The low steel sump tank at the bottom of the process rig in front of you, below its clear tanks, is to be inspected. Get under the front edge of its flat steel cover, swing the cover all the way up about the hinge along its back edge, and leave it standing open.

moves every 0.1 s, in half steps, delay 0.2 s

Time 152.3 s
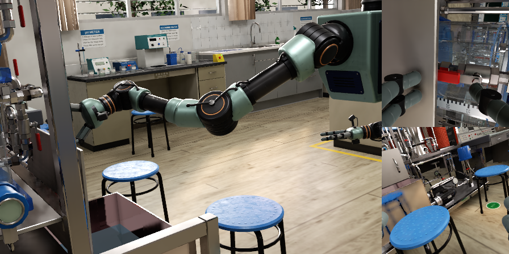C512 R647620700400507505507523597126t500425646i512574647m488574647e723576631 L404557535422530446475405483053t500536645i512465646m488466647e517551525

L561526539502498502500t500523500i500475500m500474500
L574532550502496500500t500527500i500473500m500473500
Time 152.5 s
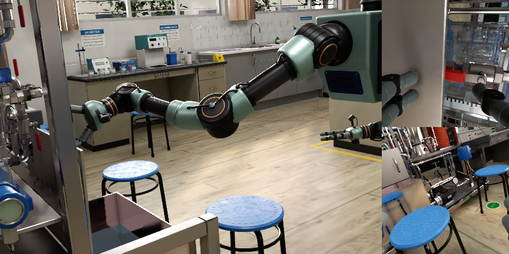C512 R646620700400507505507523597126t500425646i512574647m488574647e723576631 L406559536422530446475405483067t500543646i512458647m488459647e517552525

L583536558t500521500i500485500m500484500
L585540560500496498500t500513500i500489499m500488499
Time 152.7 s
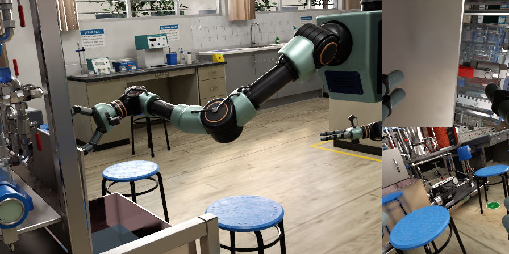C512 R646620700400507505507523597126t500425646i512574647m488574647e723576631 L413563541422530445476405482098t500558646i512442647m488442647e520555524

L585542556500494498500
L576536551502494498500t500501500
